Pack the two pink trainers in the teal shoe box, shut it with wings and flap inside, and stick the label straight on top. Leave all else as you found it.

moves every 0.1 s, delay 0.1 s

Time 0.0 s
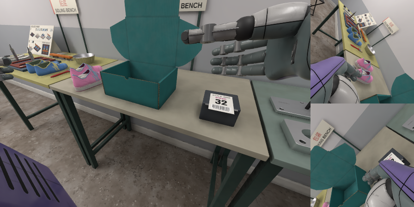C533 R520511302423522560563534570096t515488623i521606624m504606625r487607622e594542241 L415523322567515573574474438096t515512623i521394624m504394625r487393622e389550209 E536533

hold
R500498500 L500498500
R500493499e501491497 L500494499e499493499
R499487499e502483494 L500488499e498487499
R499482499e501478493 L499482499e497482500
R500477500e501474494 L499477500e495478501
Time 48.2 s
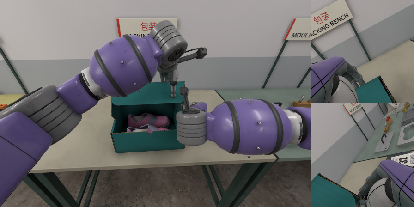C534 R529575357466540585594513531000t513539624i519552624m503553624r487553621e589543287 L515559363514598512506511401055t515491624i521422625m504420625r488421621e447541299 E500533

L500509502
hold
hold
hold
Lt500493500
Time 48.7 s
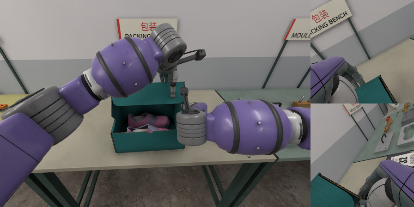C534 R529575357466541585594513531000t513539624i519552624m503553624r487553621e590543287 L515560363513598512506511401051t515489624i521423625m504421625r488423621e448542299 E500533

Rt502516494i500492497m501496499r501497499
R500499499t501500500i500499500m500499500r500499500e501495500
Rt500499500i500501500m500501500r500501500e501494500
R500499499t500499500i500502500m500502500r500502500
Rt500499499i500502499m500503499r500503500
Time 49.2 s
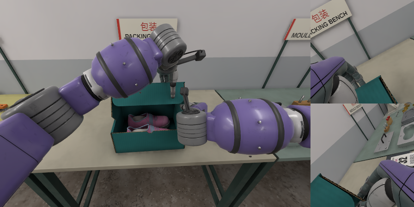C534 R529574356466540585594513531002t513537624i519554625m504554625r487554622e589541288 L515560363513598512506511401051t515489624i521424625m504421625r488423621e448542299 E500533

Rt500498499i500502499m500503499r500503500
R501499498500500500500t501492500i500509500m500508500r500509500e501496500 Li499501500
R501496492t501489501i501513501m500512501e501489500
R505494485499500501500t502490501r501510500e507483496 Lt501492500
R513492480498501503500r500507500e515484490
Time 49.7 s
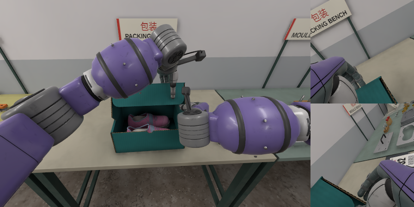C534 R529572353466540585594513531022t514529624i520565625m504565625r487563622e590539287 L515560363513598511506510401052t515490624i521424625m504422625r488423621e448542299 E500533

R525495481497502506500i501502500r500505500e526491481
R536500488495502509500i501501500
R545503495493502511500 L500506500502499500500
R548506498492503513500 L500510496505499500500
R546508499492503513500 L500515491509500501500
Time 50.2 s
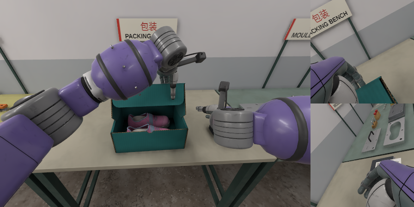C534 R547572346463542583592531526029t515525624i521568625m504569625r487569622e605535274 L515561363513598514507513401052t515490625i521424625m504422625r488423621e447543299 E500533

R543509498491502513500 L500520487513500501500
R538510496490501514500 L500524486515500501500e484519495
R532511495489501513500 L500527486516499501500e486520494
R526512494488501513500 L500528487517499501500i500502500
R523514492488502513500 L500529488516500501500
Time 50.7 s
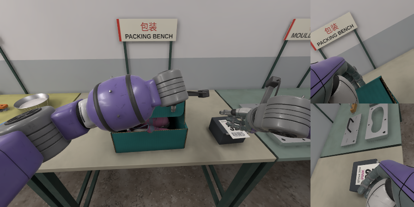C534 R567577344454546576581557515029t515525624i521568625m504569625r487569622e619536253 L515571356511591539507539408051t515489625i521423625m504422625r488423621e440552297 E500533

R521513492489502513500 L500526490515500501500
R518512493489502512500 L500522493513500501500t500494499
R515510494491503510500 L500518496509500501500
R510507496494502507500 L500513498506500501500
R505504498497501504500 L500508499504500500500t500494500i500502500
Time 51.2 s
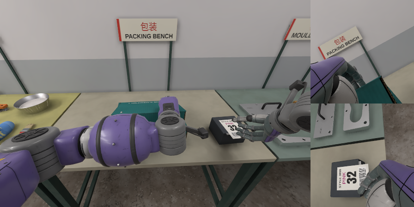C534 R577584339447548569566575499029t515525624i521568625m504569625r487569622e623536243 L516582352510580560505559420052t515489624i521423625m504421625r488422621e437563293 E500533

Le500499500
R501500500
hold
Lt500492500
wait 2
R500502501
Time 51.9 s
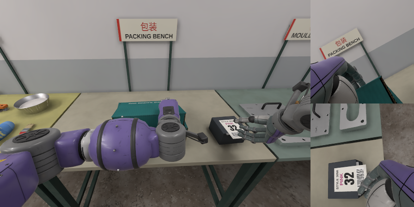C534 R578584339446548569565576497029t515525624i521568625m504569625r487569622e623536242 L516583351510578562505562421052t515489625i521423625m504421625r488422621e437563293 E500533

Lm500502500
hold
hold
R502502499499501502500 L500502500497500500500t500496500i500501500m500501500r500501500
R506505498497502504500 L500502499494500500500t500501500i500501500m500500499r500501500
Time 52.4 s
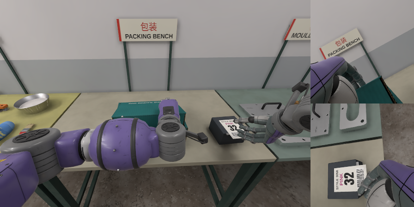C534 R578585339446548569565576497029t515525624i521568625m504569625r487569622e623536242 L516583351510578561505561421052t515489625i521423625m504421625r488422621e437563293 E500533

R511508495495503508500 L500502497489499499500i500499500m500499500r500499500
R515510493493504512500 L500503496485499499500t500501500i500498500m500499500r500498500
R518512492492505514500 L500504494483500499500t500499500i500498500m500499500r500498500
R519513492492506514500 L500506492482500499500t500502500i500497500m500498500r500497500e502495503
R518514492493507515500 L500510492481500499500t500507500i500490500m500493500r500489500e502496502
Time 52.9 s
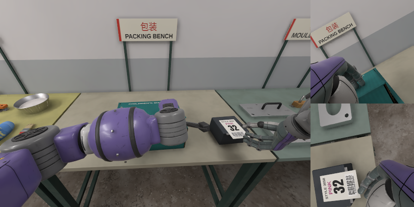C534 R585590336442545568548586483029t515525624i521568625m504569625r487569622e624537238 L516585348511591541506540409059t515492625i521420625m504416625r488419622e438562293 E500533

R517515492493507515500 L501512492482500499500t500512500i500485500m500487500r500483499e503499501
R514516495494507515500 L501513493485500499500t500514500i500484500m500482499r500483500
R512518497494507515500 L501514495487500499500t500509500i500489500m500483499
R509518500494506514500 L500508497491500499500m500488499
R506518502495505513500 L499500499494500499500
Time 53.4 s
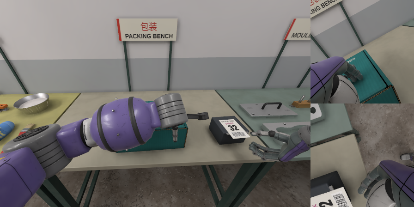C534 R593598333439536571518593468029t515525624i521568625m504569625r487569622e625538235 L516591343513598513507513401095t515507624i521400626m504394624r488399622e439562294 E500533

R503514503497504510500 L494489502497502500500m500499500
R501510503498503506500 L487479504498505500500m500503501
R500505501499502503500 L475475507497510500500m500507501
R500501500 L464478510496514501500m500507501
L457482512496516501500e460485491
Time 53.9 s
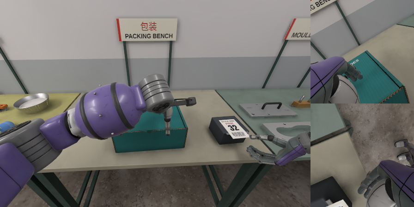C534 R594603334439531573503593463029t515525624i521568625m504569625r487569622e624540238 L508583345514599505496506400094t515507625i521400626m504396625r488399622e433558294 E500533

L454485513495517501500e461486489
L454486513495518501500e466488488
L453487513495518501500
L453486513495518501500
L454486513495518501500
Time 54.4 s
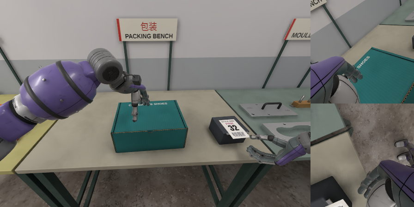C534 R594603334439531573504593463029t515525624i521568625m504569625r487569622e624540238 L483575351511599492464497407092t515507625i521400626m504399625r488399622e414551288 E500533

L457487512496517501500
L461489511496515501500
L470492508497512501500
L481495505498508501500
L491498503
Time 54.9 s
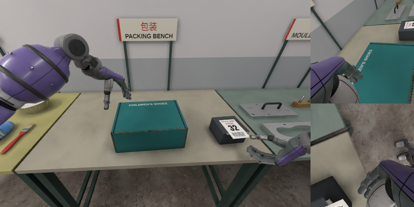C534 R594603334439531573504593463029t515525624i521568625m504569625r487569622e624540238 L463569356507598483440490421092t515507625i521400626m504399625r488399622e410546286 E500533

L498499501
hold
hold
R498500503t500503500i500498500m500497500r500497500
R497500506t500505500i500496500m500495500r500495500
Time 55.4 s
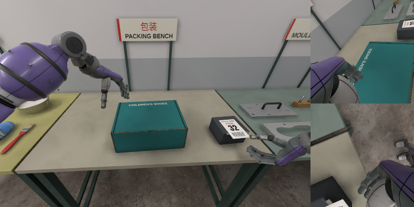C534 R594603334439531573504593463029t515525624i521568625m504569625r487569622e624540238 L461568357506598482439490422092t515507625i521400626m504399625r488399622e410545287 E500533

R495500511t500505500m500495500r500495500
R494501514t500504500i500496500m500495500r500495500
R493501516t500504500i500496500m500495500r500495500
R493500515t500504500i500496500m500495500r500495500 L500500500
R495500511t500504500i500496500m500495500r500495500
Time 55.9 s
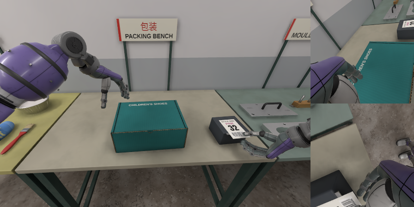C534 R591603341439531573504593463015t515531624i521562625m504561625r487561622e623541244 L461568357506598482439490421092t515507625i521400626m504399625r488399622e410545287 E500533

R497500508t500504500i500496500m500495500r500495500
Rt500504500i500496500m500495500r500495500
R499500501500499500500t500504500i500495500m500494500r500495500
Rt500504500i500495500r500495500
Rt500504500i500495500
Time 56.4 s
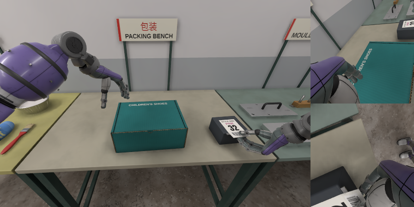C534 R590603344438532572504593463003t515537624i521556625m504553626r487554622e621542247 L461568357506598482439490421092t515507625i521400626m504399625r488399622e410545287 E500533

Rt500501500i500496500
Rt500507498i500498499m501497499r500496500
Rt501513495i499495497m501495497
Rt502518493i499494496m501494497
Rm500493496r501497499
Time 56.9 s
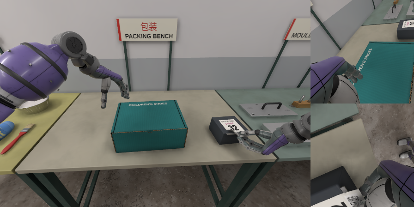C534 R590603344438531572504593463000t515539624i521551624m504552626r487549622e621542247 L461568357506598482439490421092t515507625i521400626m504399625r488399622e410545287 E500533

Ri500494498m500493497r501497499
hold
hold
R500498500
R500496500
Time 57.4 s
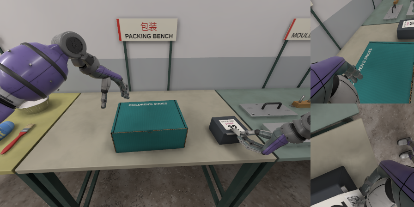C534 R590603344438531572504593463000t515540624i521550624m504552626r487547622e621542247 L461568357506598482439490421092t515507625i521400626m504399625r488399622e410545287 E500533

R500493500
R500489500
R500483500
R500479500
R499474500
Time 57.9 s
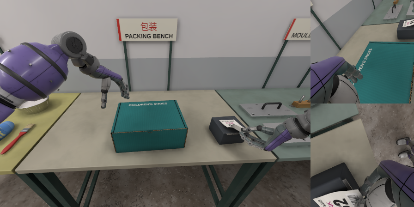C534 R589597344438532572504593463000t516540624i521551624m504551625r488546621e622540246 L461568357506598482439490421092t515507625i521400626m504399625r488399622e410545287 E500533

R497468501499500499500e501489499
R491465505497500498500
R483461511495500498500
R475463515494499497500
R469465518493499496500
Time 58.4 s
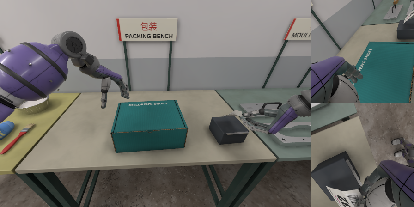C534 R584579347439537570507591458000t516540624i521551624m504550625r488546621e621535249 L461568357506598482439490421092t515507625i521400626m504399625r488399622e410545287 E500533

R462474515494500496500
R456484511496500497500
R451492507497500498500t501515494i499492496r500501500e484488525
R449498505497500499500
R446500504498499499500
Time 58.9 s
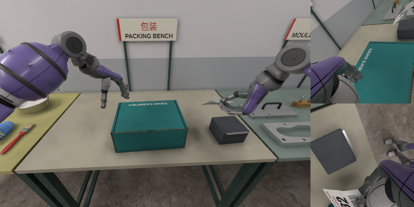C534 R561569353442547566512586450000t516540624i521551624m504550625r488546621e613528264 L462568357506598482439490422092t515507625i521400626m504399625r488399622e410545287 E500533

R445501503498499499500
R447500503498500499500
R446500504498500499500e472492527
R447501504497500499500e469490526
R447500504497500499500
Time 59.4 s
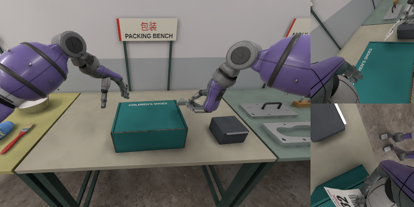C534 R532569355442551564515583446000t516540624i520551624m504550625r488547621e600524278 L461568357506598482439490421092t515507625i521400626m504399625r488399622e410545287 E500533

R447500504498500499500
R447501503498500499500 L501501500
R450505502498499499500 L507503502
R455511500 L515506505
R468519498 L527512509
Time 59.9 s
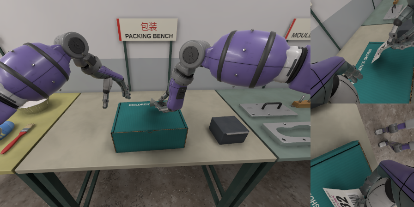C534 R504571356443555561517580443000t516540624i520551624m504550625r488547621e580522291 L464569357506598482439490422092t515507625i521400626m504399625r488399622e411545287 E500533

R479525495500500500500 L537516512
R489526494e493507504 L543518513500499500500e529502513
R496523494 L541516513
R500515496500500500500 L530512510501499500500
R501510497 L519509506
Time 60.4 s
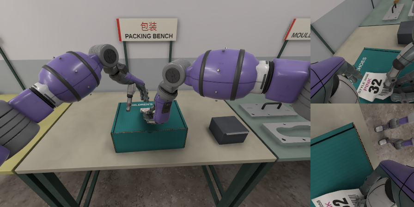C534 R495584354443555561517580443000t516540624i520551624m504550625r488547621e573526295 L483577364506598482440489421092t515507625i521400626m504399625r488399622e425547294 E500533

R500505499 L510504503
hold
R500500500t500514495
hold
hold
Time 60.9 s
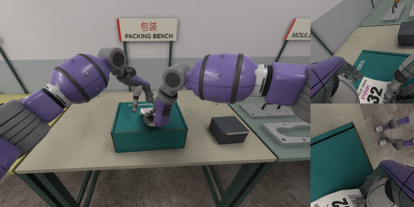C534 R495585354443556561517580442000t516540624i520551624m504550625r488547621e573527295 L487579365506598482440490421092t515507625i521400626m504399625r488399622e429548295 E500533

hold
L500502499
L500505497
L499510495
L499513493
L499515493
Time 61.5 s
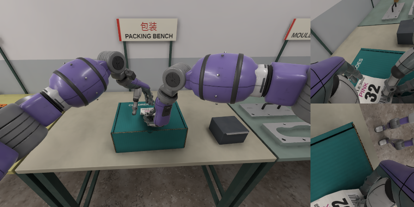C534 R495585354443556561517580442000t516540624i520551624m504550625r488547621e573527295 L487582363506598483440490421092t515507625i521400626m504399625r488399622e428549294 E500533

L499515495
L500515497
L500512498
L500510499
Rr500499499 L499508499
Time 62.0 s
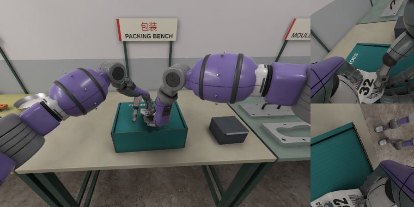C534 R495585354443556561517580443000t516540624i520551624m504550625r488547621e573527295 L487588361507598484440491421092t515507625i521400626m505400625r488399622e425554293 E500533

L499508499
Lm499499501
hold
hold
Rt500507498i500496499m500498499 Lm499499502
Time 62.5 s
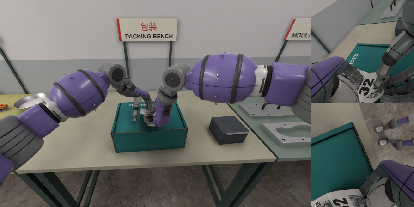C534 R495585354443556561517580443000t516540624i520551624m504550625r488546620e573527295 L487589362508599485440492420092t515507625i521400626m504400624r488399622e425555292 E500533

Rt500501500i500499500m500499500 Lm499498502
Rt500499500i500501500m500501500r500501500
Rt500499500i500502500m500502500r500502500
Rt500498500i500503500m500503500r500503500
Rt500497500i500503500m500503500r500504500 Lm499497501
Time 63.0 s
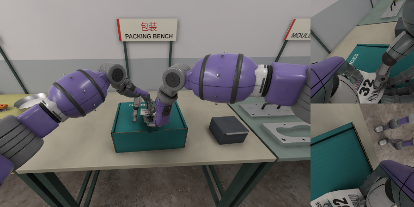C534 R495585354443556561517580443000t516538624i521553624m503552626r488547620e573527295 L487589362508599485440493420092t515507625i521400626m504401625r488399622e425555292 E500533

Rt500494500i500509500m500509500r500511501
Ri500510501r500509500
Rt499496500i500510501r500510501
Ri500507500m501502499r500506501 Lm498497501
Ri500501500m501501499 Lm498496501
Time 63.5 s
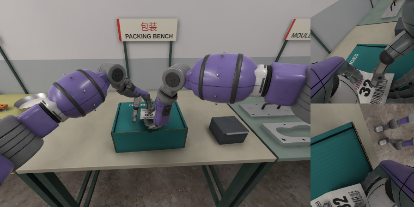C534 R495585354443556561517580443016t515532624i521565625m503562626r488560621e573527295 L487589362508599485440493421092t515507625i521400626m504400625r488399622e425555292 E500533

Ri500497500
Ri500496500
Ri500497500
hold
Rm500499499 Lm499496501
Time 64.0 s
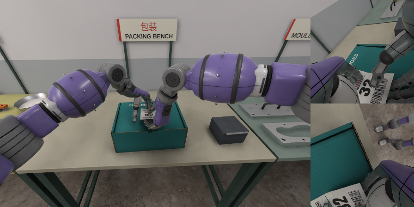C534 R495585354443556561517580443016t515532624i521562625m504563625r488562622e573527295 L487589362508599485440493421092t515507625i521400626m504400625r488399622e425555292 E500533

R500500500m500499500
R500500498
R501500494
R501499490 Lm499495501
R503497485
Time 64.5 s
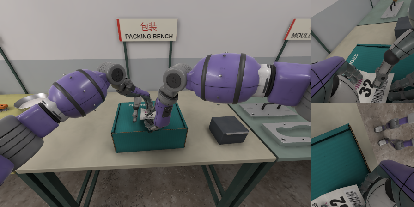C534 R496585351443555561517580443016t515532624i521562625m504562625r488562622e574527295 L487589362508599485440493421092t515507625i521400626m504400625r488399622e425555292 E500533

R506496481500499499500 L499508499
R514494480502496497500 L500508494m499495500
R525492483504493494500 L500509488
R534490487506491492500 L502508481
R540488490508489490500e529487480 L503508474m502502501e486503493
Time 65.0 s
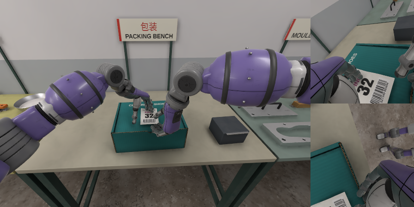C534 R504581341442556560526581448016t515532624i521562625m504562625r488562622e583523290 L487589359508599486440493420096t515507625i521400626m501392624r488399622e423556291 E500533

R545487491508488489500e530489477 L503507470m502507502
R545487492508488489500e530491475 L502506469m503510503
R544487492508488489500 L501506470m502513503
R544487492509487489500 L499506471m502514502
R544489492508488489500 L495506477m501512502
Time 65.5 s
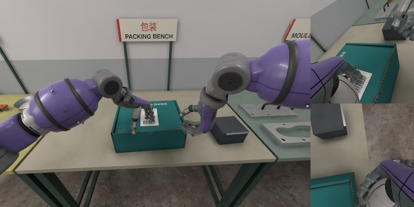C534 R528575336441559555552580471015t515532624i521562625m504562625r488562622e600518277 L488590344507599485440493420095t515507625i521400626m504394625r488399622e414557286 E500533

R541489493508489490500 L488505486m501511501
R533491494506491492500 L485505498m500509501
R523494496504494494500 L485505512
R513496499503496496500 L487504525
R505499500 L491504534m498501501
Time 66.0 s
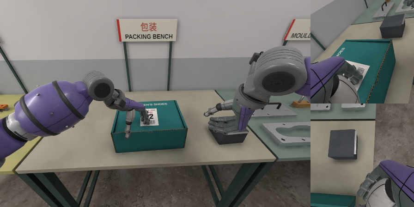C534 R546570333440561552567574490015t515532624i521562625m504562625r488562622e612520263 L482590343507598484440492421088t515507625i521400626m506407625r488399622e409558283 E500533

L495504537m498496501
L497504537m497493501r499500500
L503504531m497490500
L511504524m496488500
L519505515m497487500
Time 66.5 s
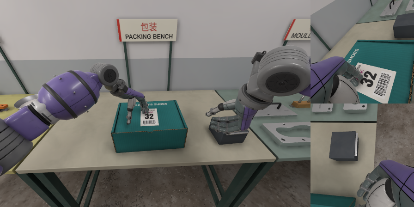C534 R546569332440561552567573491015t515532624i521562625m504562625r488562622e613520262 L482589360507598483440491421088t515507625i521400626m504409626r488400622e420555290 E500533

L525506506m498486500
L525506495m500485500
L521507483m500486500
R500500501 L514507473m501490500e490506496
Re499497499 L507507466e483506493
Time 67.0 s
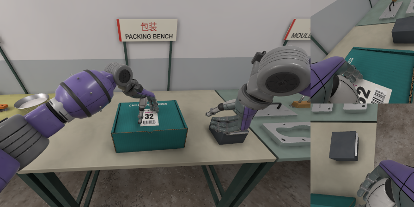C534 R546569332440561552567573491015t515532624i521562625m504562625r488562622e613520261 L493589358507599485440492420096t515507625i521400626m500393624r487399622e427555293 E500533

L504507463m503503501e482507491
L503506463m504508502
L503505469m504511502
L502505478m503513502
L501505487m502513502
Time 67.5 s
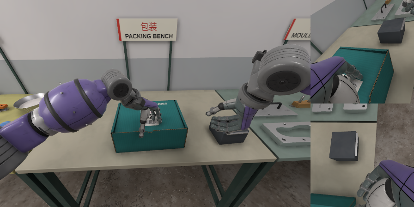C534 R546569332440561552567573491015t515532624i521562625m504562625r488562622e613519261 L495589341507599485440492420096t515507625i521400626m504391624r487399622e418558288 E500533

L500504493m501513502
Lm500512502
hold
Lm499508501
Rt500494500i500506500m500506500r500506500 L499500499t500505499i500495499m498501502r500494500
Rt500489500i500511500m500512500r500510500 L499493499m498499502
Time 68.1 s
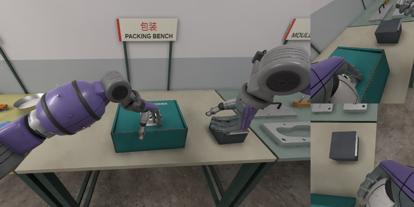C534 R546569332440561552567573491015t515532624i521562625m504562625r488562622e613519261 L495589339507598484440492421092t515507625i521400626m506400625r487399622e416558287 E500533

Rt500484500i500516500m500515500r500512500 L495482499500498500500i500496499m498497502
Rt500482500i500517500m500517500r500515500 L489471498502497499500m499495499
Rt500482500i500518500m500518500r500519500 L480469496505494497500m500495499
Rt500482500i500518500m500518500r500520500 L470475494508491495500m500496498
Rt500482500i500518500m500518500r500517499 L461481492511489493500
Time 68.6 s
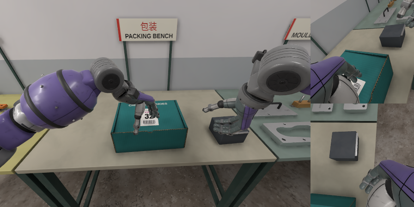C534 R546569332440561552567573491058t515510625i521584625m504583625r488582622e613519261 L491579338510599488444495417096t515512623i521394624m504396626r487393622e412554286 E500533

Rt501483498i500513499m500517500r500514500 L459484492511489493500e457497465
Ri500507499r500509500 L459485492511488493500
Ri500505499r500507500 L459485491512488493500
Rr500505500 L459485491512488493500
L459485491512488492500
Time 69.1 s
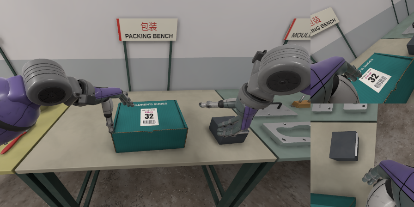C534 R546569332440561552567573491096t516489623i521604625m504606625r488603622e613519261 L469569334523596513464521409096t515512623i521394624m504394625r487393622e390553266 E500533

L460486492511488492500
L462487493511489493500
L468489494509491495500
L478492495506493497500
L488496497504496498500
